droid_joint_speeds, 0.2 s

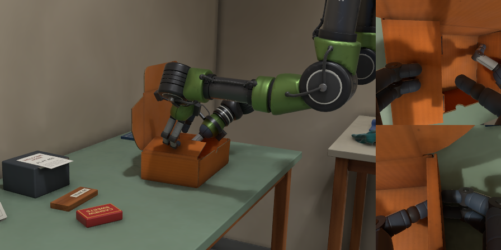R joints -4 -6 83 55 -48 50, 544 -124 20, 66 1 -75, 1 -100 0, 4, tips 0 -11 127, 12 11 129, -12 11 129. L joints -3 -3 95 62 -80 77, 496 55 107, 29 -37 -88, -12 -93 35, 42, tips 0 30 129, 12 -29 130, -12 -30 130. Torso joints 740. Base. Camera -48 1309 455, 37 -90 -22, -92 -39 3

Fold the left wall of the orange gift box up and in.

[0.00, 0.00, 0.00, 0.00, 0.00, 0.00, 1.00, 0.000, 0.000, 0.000, 0.000, 0.000, 0.000, 0.000, 0.000, 0.000, 0.03, 0.06, -0.35, 0.18, 0.02, -0.31, 0.67, 0.000, 0.000, 0.000, 0.000, 0.000, 0.000, 0.000, 0.000, 0.000, 0.000, 0.000, 0.000, 0.00]
